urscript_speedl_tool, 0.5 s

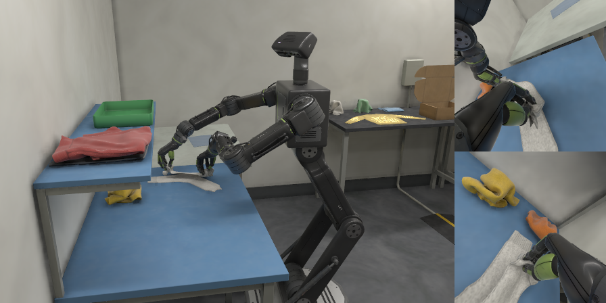R -313 701 1865, -1 100 0, -99 -1 -14, 1, tips 15 37 125, 23 52 126, 4 53 126, -13 47 122, -28 49 109. L -100 701 1798, -2 100 2, 67 2 -74, 0, tips 15 -59 116, 26 -56 124, 2 -59 125, -12 -54 122, -27 -55 109. Base. Camera 1574, 0 31 95, 100 1 0

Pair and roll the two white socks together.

speedl(in_tool([0.055, 0.030, 0.049, 0.01, -0.02, -0.01]), a=5) # right
rq_move(254) # right
set_thumb([0.000, 0.000, 0.000]) # right
set_index([0.000, 0.000, 0.000]) # right
set_middle([0.000, 0.000, 0.000]) # right
set_ring([0.000, 0.000, 0.000]) # right
set_little([0.000, 0.000, 0.000]) # right
speedl(in_tool([-0.058, 0.030, 0.048, 0.00, 0.00, 0.00]), a=5) # left
rq_move(255) # left
set_thumb([0.000, 0.000, 0.000]) # left
set_index([0.000, 0.000, 0.000]) # left
set_middle([0.000, 0.000, 0.000]) # left
set_ring([0.000, 0.000, 0.000]) # left
set_little([0.000, 0.000, 0.000]) # left
set_base([0.000, 0.000, 0.000])
